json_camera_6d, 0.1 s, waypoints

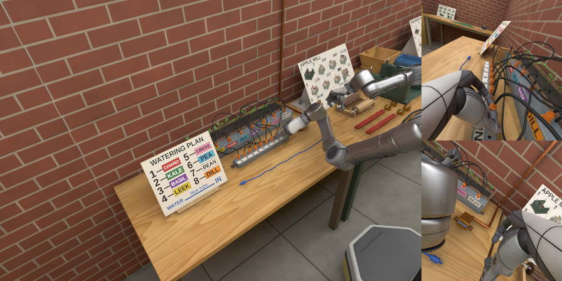R 698 -182 1502, 12 79 60, -55 -45 70, 18, tips 16 26 122, 17 75 124, 7 47 80, -11 43 71. L 391 -53 1535, -47 27 84, 63 -56 53, 1, tips 18 -38 122, 20 -63 124, 7 -49 67, -11 -47 60. Base. Camera 1003, -12 -79 -60
{"right": {"position": [0.698, -0.182, 1.502], "rotation": [-0.830, 0.408, -0.381, -0.546, -0.453, 0.705], "gripper": 0.018, "thumb": [0.016, 0.026, 0.122], "index": [0.017, 0.075, 0.124], "middle": [0.007, 0.047, 0.080], "ring": [-0.011, 0.043, 0.071]}, "left": {"position": [0.391, -0.053, 1.535], "rotation": [-0.618, -0.781, -0.093, 0.633, -0.564, 0.530], "gripper": 0.001, "thumb": [0.018, -0.038, 0.122], "index": [0.020, -0.063, 0.124], "middle": [0.007, -0.049, 0.067], "ring": [-0.011, -0.047, 0.060]}, "base": [0.000, 0.000, 0.000]}

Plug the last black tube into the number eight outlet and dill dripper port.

{"right": {"position": [0.697, -0.182, 1.501], "rotation": [-0.825, 0.414, -0.384, -0.552, -0.449, 0.703], "gripper": 0.018, "thumb": [0.016, 0.026, 0.122], "index": [0.017, 0.076, 0.124], "middle": [0.007, 0.047, 0.080], "ring": [-0.011, 0.043, 0.072]}, "left": {"position": [0.385, -0.052, 1.537], "rotation": [-0.630, -0.770, -0.103, 0.616, -0.576, 0.538], "gripper": 0.000, "thumb": [0.024, -0.061, 0.111], "index": [0.023, -0.041, 0.110], "middle": [0.007, -0.048, 0.068], "ring": [-0.011, -0.047, 0.060]}, "base": [0.000, 0.001, 0.000]}
